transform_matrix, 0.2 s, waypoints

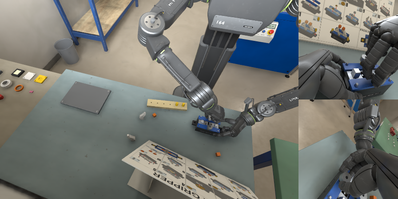R 488 -4 63, 1 -3 -100, -15 99 -3, 14, tips 14 27 104, 20 54 105, 5 53 104, -8 34 51, -17 33 46. L 511 34 30, 0 -85 -53, -100 0 0, 35, tips 12 -7 104, 13 -72 105, 5 -37 53, -8 -36 47, -19 -35 43. Base. Camera 855 -163 677, -52 -17 -84, -30 95 -1
right matrix: -0.988 -0.151 0.009 0.488 -0.151 0.988 -0.026 -0.004 -0.005 -0.027 -1.000 0.063; gripper: 0.014; thumb: 0.014 0.027 0.104; index: 0.020 0.054 0.105; middle: 0.005 0.053 0.104; ring: -0.008 0.034 0.051; little: -0.017 0.033 0.046
left matrix: -0.001 -1.000 -0.005 0.511 -0.531 0.004 -0.848 0.034 0.848 0.002 -0.531 0.030; gripper: 0.035; thumb: 0.012 -0.007 0.104; index: 0.013 -0.072 0.105; middle: 0.005 -0.037 0.053; ring: -0.008 -0.036 0.047; little: -0.019 -0.035 0.043
base: 0.000 0.000 0.000

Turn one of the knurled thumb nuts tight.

right matrix: -0.949 0.314 0.004 0.487 0.314 0.949 -0.010 -0.003 -0.007 -0.008 -1.000 0.064; gripper: 0.000; thumb: 0.014 0.046 0.097; index: 0.018 0.045 0.102; middle: 0.005 0.043 0.100; ring: -0.008 0.034 0.050; little: -0.017 0.033 0.044
left matrix: 0.001 -1.000 -0.002 0.511 -0.533 0.001 -0.846 0.034 0.846 0.002 -0.533 0.030; gripper: 0.020; thumb: 0.012 -0.021 0.103; index: 0.014 -0.060 0.105; ring: -0.009 -0.036 0.047; little: -0.018 -0.035 0.043
